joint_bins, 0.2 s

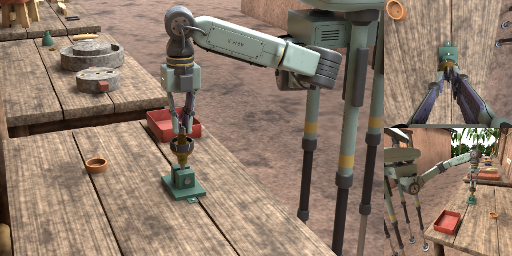R joints -83 107 72 84 74 109 76, 642 330 172, 1 0 -100, -99 -13 -1, 15. Torso joints 560. Base. Camera 845 1553 666, -17 -91 -38, -98 19 -2

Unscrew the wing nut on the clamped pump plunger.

127 129 130 128 126 127 109 0 128 128 128 128
